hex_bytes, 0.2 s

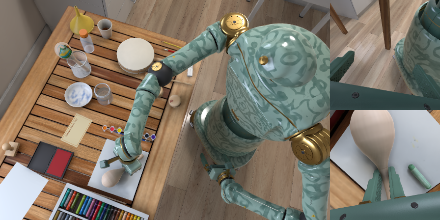R -80 1003 131, -10 98 -18, -63 8 78, 15. L 313 1168 205, -18 56 81, 96 27 3, 110. Camera 1767, 7 94 35, 100 -7 0

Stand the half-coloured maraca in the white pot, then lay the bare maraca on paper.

800801800800800800FFF8007FF800800800800000
